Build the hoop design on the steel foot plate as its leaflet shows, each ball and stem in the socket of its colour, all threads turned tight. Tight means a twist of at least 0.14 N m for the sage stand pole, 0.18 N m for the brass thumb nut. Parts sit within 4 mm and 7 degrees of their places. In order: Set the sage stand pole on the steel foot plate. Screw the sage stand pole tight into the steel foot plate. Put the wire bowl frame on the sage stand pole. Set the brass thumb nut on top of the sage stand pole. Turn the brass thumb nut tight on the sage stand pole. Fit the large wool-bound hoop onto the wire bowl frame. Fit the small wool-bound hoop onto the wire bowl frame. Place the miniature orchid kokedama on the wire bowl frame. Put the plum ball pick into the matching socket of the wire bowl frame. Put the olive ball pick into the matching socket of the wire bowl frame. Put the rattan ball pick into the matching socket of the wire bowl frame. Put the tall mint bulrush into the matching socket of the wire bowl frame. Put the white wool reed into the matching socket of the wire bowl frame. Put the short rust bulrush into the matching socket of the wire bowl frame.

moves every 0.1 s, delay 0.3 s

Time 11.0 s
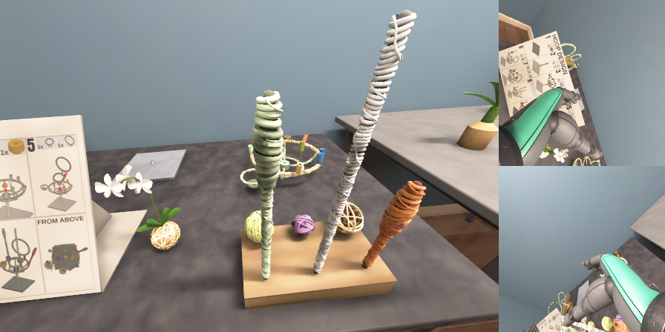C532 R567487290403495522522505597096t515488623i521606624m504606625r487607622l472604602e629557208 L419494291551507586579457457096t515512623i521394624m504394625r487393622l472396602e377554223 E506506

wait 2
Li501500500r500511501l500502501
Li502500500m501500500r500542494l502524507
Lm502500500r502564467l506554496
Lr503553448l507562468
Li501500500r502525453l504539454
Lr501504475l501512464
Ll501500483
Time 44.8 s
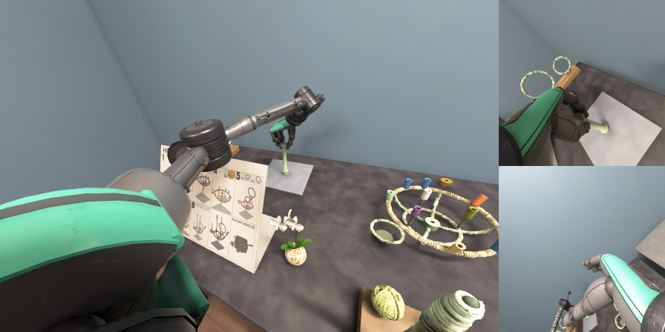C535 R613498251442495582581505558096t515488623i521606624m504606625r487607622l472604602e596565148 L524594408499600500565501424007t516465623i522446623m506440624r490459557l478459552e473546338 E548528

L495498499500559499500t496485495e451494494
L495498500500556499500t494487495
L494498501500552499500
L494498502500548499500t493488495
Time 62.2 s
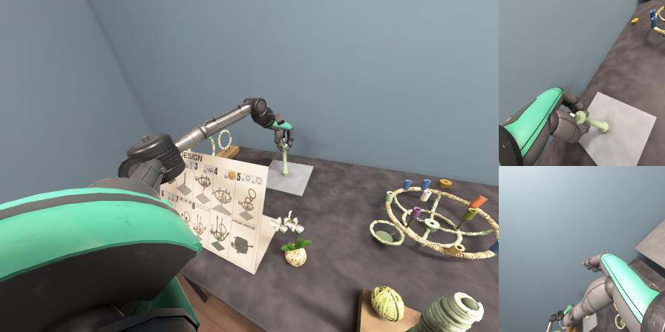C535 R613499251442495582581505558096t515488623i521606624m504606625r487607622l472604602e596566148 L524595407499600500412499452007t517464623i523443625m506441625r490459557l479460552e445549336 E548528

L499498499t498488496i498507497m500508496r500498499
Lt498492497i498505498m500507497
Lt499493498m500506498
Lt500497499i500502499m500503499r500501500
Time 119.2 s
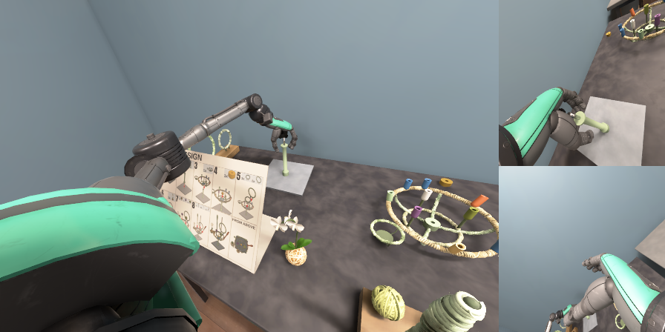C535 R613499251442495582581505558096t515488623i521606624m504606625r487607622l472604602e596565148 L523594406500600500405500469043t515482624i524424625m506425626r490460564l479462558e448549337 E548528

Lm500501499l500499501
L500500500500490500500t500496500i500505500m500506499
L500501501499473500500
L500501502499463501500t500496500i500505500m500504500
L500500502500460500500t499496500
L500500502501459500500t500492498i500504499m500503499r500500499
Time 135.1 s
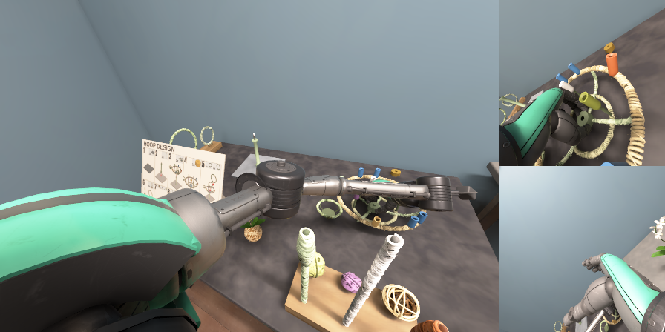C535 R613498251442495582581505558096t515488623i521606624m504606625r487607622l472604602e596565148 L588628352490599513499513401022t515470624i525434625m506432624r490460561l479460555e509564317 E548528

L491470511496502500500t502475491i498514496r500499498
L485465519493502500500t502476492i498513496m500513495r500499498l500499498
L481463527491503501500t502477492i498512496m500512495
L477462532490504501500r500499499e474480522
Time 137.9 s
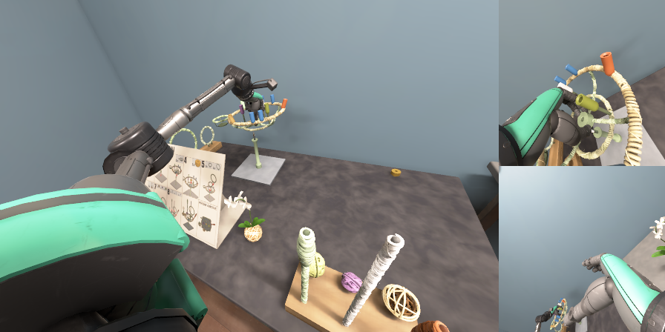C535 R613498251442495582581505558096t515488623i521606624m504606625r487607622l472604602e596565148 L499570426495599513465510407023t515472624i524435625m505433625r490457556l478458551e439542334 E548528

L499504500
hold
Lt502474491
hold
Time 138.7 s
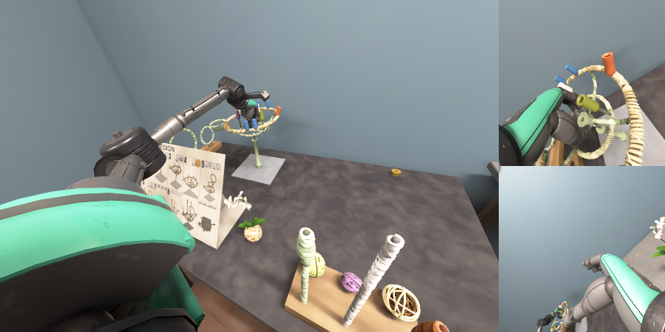C535 R613498251442495582581505558096t515488623i521606624m504606625r487607622l472604602e596565147 L495576428495599515464512407023t515472624i524435625m505433625r490457556l478458551e435543333 E548528

L500499498500496502500
L501499498501496502500
L500500498500496502500
L501500498500496502500
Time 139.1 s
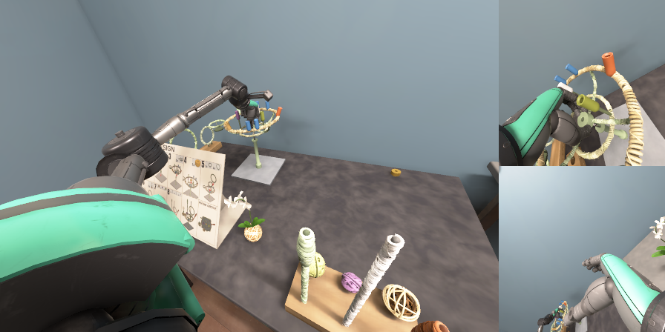C535 R613498251442495582581505558096t515488623i521606624m504606625r487607622l472604602e596565147 L495576427491599515469511406023t515472624i524435625m506433625r490457556l478458551e436543334 E548528

L500499498500496502500
L500499498500497502500
L500499499500498501500
L500499499
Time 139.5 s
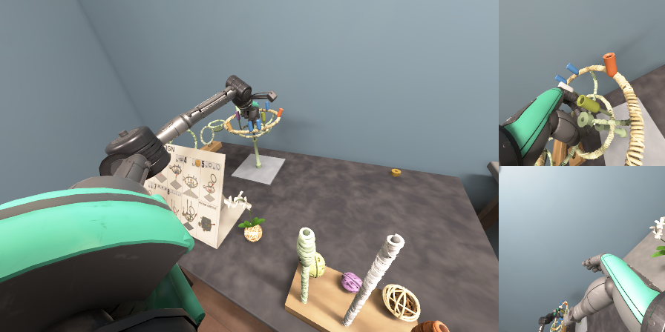C535 R613498251442495582581505558096t515488623i521606624m504606625r487607622l472604602e596565147 L495577427488598514475511404023t515472624i524435625m506433625r490457556l478458551e438543334 E548528

hold
hold
hold
L500499500500499500500
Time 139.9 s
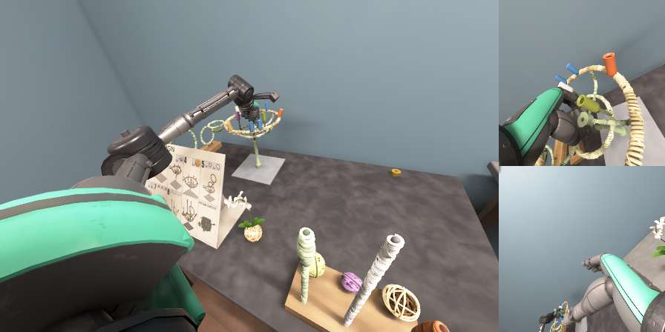C535 R613498251442495582581505558096t515488623i521606624m504606625r487607622l472604602e596565147 L495577426486598514477510403023t515472624i524435625m506433625r490457556l478458551e438544334 E548528

L500500500
L500501500500498500500
L500502500
L500503499
L500503499
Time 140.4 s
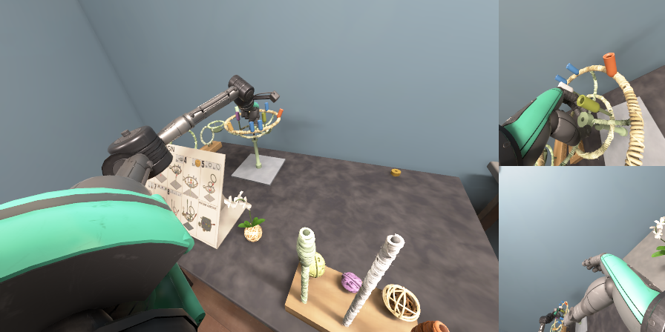C535 R613498251442495582581505558096t515488623i521606624m504606625r487607622l472604602e596565147 L495577426486598514478510403023t515472624i524435625m506433625r490457556l478458551e439544334 E548528

L500503499
L500504500
L500504500
L500504499
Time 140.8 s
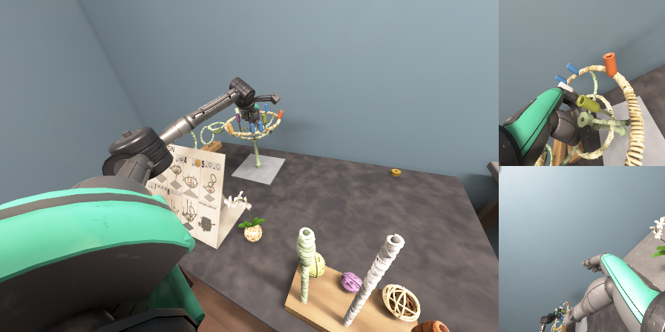C535 R613498251442495582581505558096t515488623i521606624m504606625r487607622l472604602e596565147 L495579426486598513479510403023t515472624i524435625m506433625r490457556l478458551e439544334 E548528

L500504499
L499504500e498497499
L499503500
L500503499
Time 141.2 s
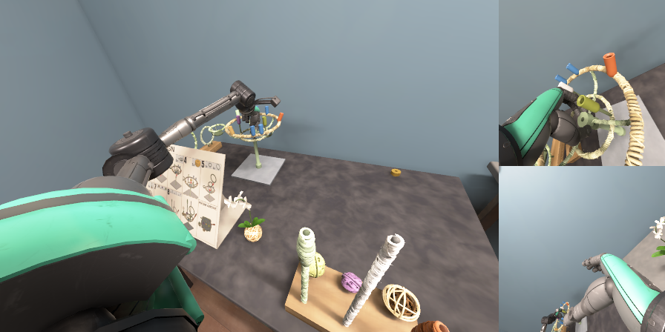C535 R613498251442495582581505558096t515488623i521606624m504606625r487607622l472604602e596565147 L495582426486598513479510403023t515472624i524435625m506433625r490457556l478458551e439545334 E548528

L500504499
L500504500t503475491
L500504500
L500504499
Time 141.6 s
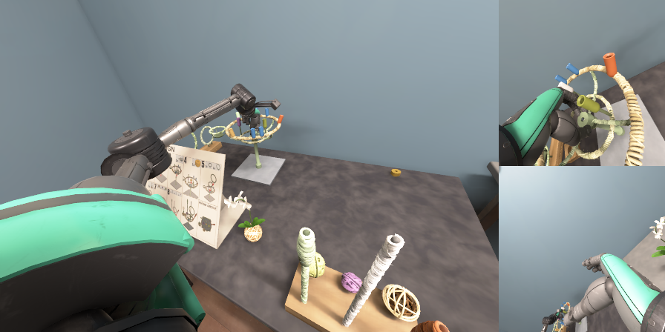C535 R613498251442495582581505558096t515488623i521606624m504606625r487607622l472604602e596565148 L495584426486598513479510403023t515472624i524435625m506433625r490457556l478458551e438544334 E548528

L500504499
L499503499
hold
L500500500
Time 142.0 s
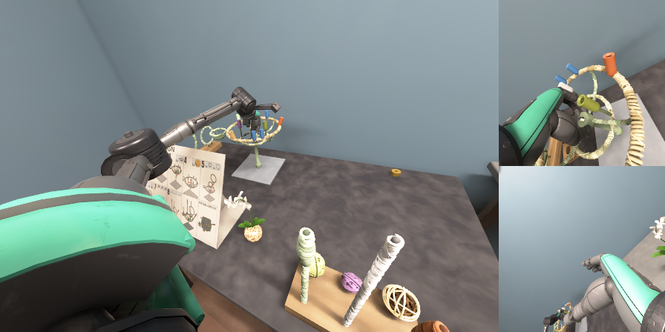C535 R613498251442495582581505558096t515488623i521606624m504606625r487607622l472604602e596565147 L495586426486598513479510403023t515472624i524435625m506433625r490457556l478458551e438545334 E548528

L500500500500500499500
hold
hold
Lt502481494i498509497m500509496
Lt501493499i499503499m500503499
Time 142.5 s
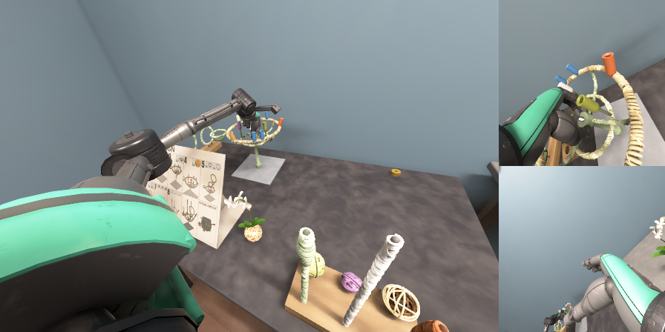C535 R613498251442495582581505558096t515488623i521606624m504606625r487607622l472604602e596565148 L495587427487598514479511403023t515472624i524435625m506433625r490457556l478458551e438545334 E548528

Lt500501500i500499500m500499500
Lt500501500i500499500m500499500
Lt500502500i500498500m500498500
Lt500502500i500498500m500498500
Lt500506500i500494500m500494500r500501501l500501501
Lt500509500i500491500m500489500r500501502
Li499492500r500502506l500501504
Lm500497500r500501504
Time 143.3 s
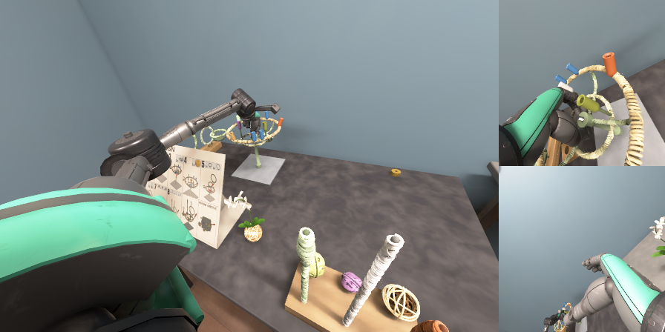C535 R613498251442495582581505558096t515488623i521606624m504606625r487607622l472604602e596565148 L495587426487598513479511403030t515476624i525432625m506430625r490457556l478458551e438545334 E548528

Lr501503505l501501506
Lr501502504
Ll501501504
L500499500r500500502
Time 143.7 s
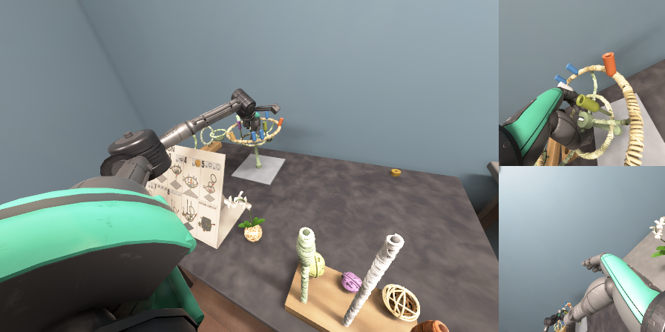C535 R613498251442495582581505558096t515488623i521606624m504606625r487607622l472604602e596565148 L495587426487598513479511403047t515484624i524423625m506421625r490459561l478460554e438545334 E548528

hold
L500498500r499499501l500500501
L500497500
L500492500r500499501
L499485499
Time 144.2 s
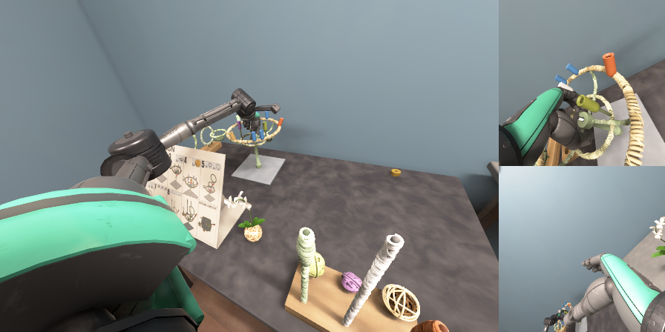C535 R613498251442495582581505558096t515488623i521606624m504606625r487607622l472604602e596565148 L495587426487598513479511403047t515484624i524423625m506422625r491461565l479461559e438545334 E548528

L499475499
L500466500
L500458500
L500452500
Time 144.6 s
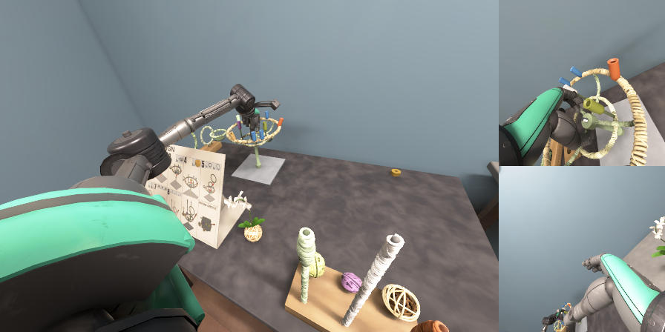C535 R613498251442495582581505558096t515488623i521606624m504606625r487607622l472604602e596565148 L495582426487598513479511403047t515484624i524423625m506422625r490460566l479461560e438544334 E548528

L500450500
L500450500
L500454499
L500459499e513484503
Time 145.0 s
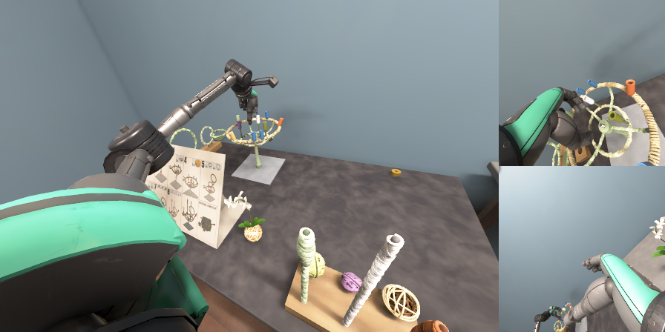C535 R613498251442495582581505558096t515488623i521606624m504606625r487607622l472604602e596565148 L495564426487598513479511403047t515484624i524423625m506422625r490460566l479461560e440541335 E548528

L500465500
L500469500
L500475500
L500481500
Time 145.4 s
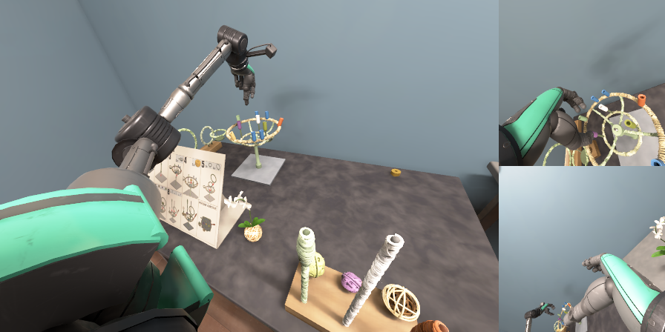C535 R613498251442495582581505558096t515488623i521606624m504606625r487607622l472604602e596565148 L495545426487598513479511403047t515484624i524423625m506422625r490460566l479461560e446535337 E548528

L500490500
hold
L500500500
hold
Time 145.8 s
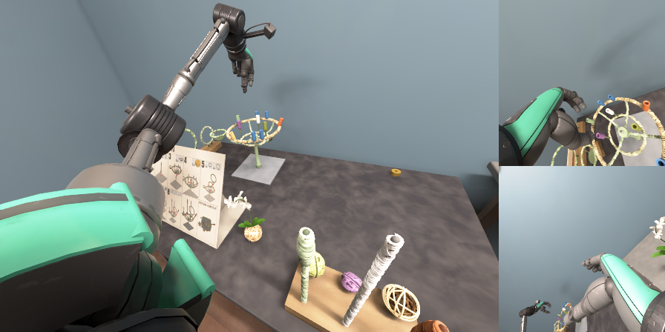C535 R613498251442495582581505558096t515488623i521606624m504606625r487607622l472604602e596565148 L495536426487598513479510403047t515484624i524423625m506422625r490460566l479461560e451531337 E548528

hold
B499501496
B497503488
B495505480
B492508472
B490510464
